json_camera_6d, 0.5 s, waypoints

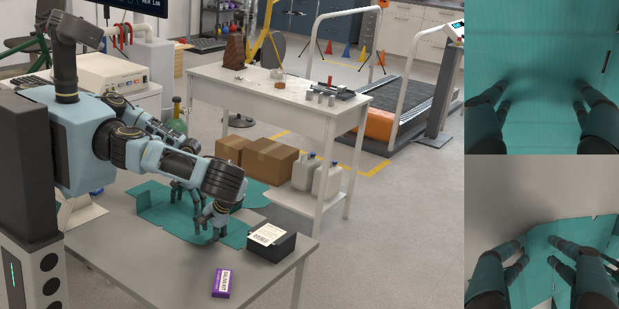R -88 257 1677, -39 69 60, -68 -66 32, 28, tips 19 -28 131, 19 17 129, -19 17 130, -19 -28 131. L -161 183 1880, -6 91 41, -78 -30 55, 103, tips 19 60 131, 19 -58 131, -19 -59 131, -19 60 131. Base. Camera 968, 7 -91 -41
{"right": {"position": [-0.088, 0.257, 1.677], "rotation": [-0.619, 0.286, -0.732, -0.680, -0.661, 0.317], "gripper": 0.028, "thumb": [0.019, -0.028, 0.131], "index": [0.019, 0.017, 0.129], "middle": [-0.019, 0.017, 0.130], "ring": [-0.019, -0.028, 0.131]}, "left": {"position": [-0.161, 0.183, 1.880], "rotation": [-0.620, 0.286, -0.730, -0.782, -0.301, 0.546], "gripper": 0.103, "thumb": [0.019, 0.060, 0.131], "index": [0.019, -0.058, 0.131], "middle": [-0.019, -0.059, 0.131], "ring": [-0.019, 0.060, 0.131]}, "base": [0.000, 0.000, 0.000]}

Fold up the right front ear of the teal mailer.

{"right": {"position": [-0.093, 0.217, 1.667], "rotation": [-0.617, 0.287, -0.732, -0.676, -0.670, 0.307], "gripper": 0.028, "thumb": [0.019, -0.024, 0.131], "index": [0.019, 0.022, 0.130], "middle": [-0.019, 0.021, 0.130], "ring": [-0.019, -0.022, 0.130]}, "left": {"position": [-0.163, 0.192, 1.884], "rotation": [-0.616, 0.288, -0.733, -0.785, -0.311, 0.537], "gripper": 0.101, "thumb": [0.019, 0.058, 0.132], "index": [0.019, -0.060, 0.132], "middle": [-0.019, -0.059, 0.131], "ring": [-0.019, 0.057, 0.132]}, "base": [0.000, 0.000, 0.000]}
